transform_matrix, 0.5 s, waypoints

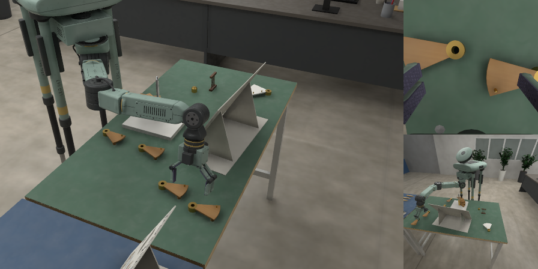R 920 -7 56, 17 -21 -96, -90 -44 -6, 120. Base. Camera 1691 -551 947, -65 49 -58, 60 80 1
matrix: 0.407 -0.898 0.168 0.920 -0.875 -0.436 -0.211 -0.007 0.262 -0.061 -0.963 0.056; gripper: 0.120
base: 0.000 0.000 0.000

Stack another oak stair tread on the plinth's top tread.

matrix: 0.641 -0.723 0.258 0.987 -0.668 -0.691 -0.274 0.001 0.376 0.004 -0.926 0.042
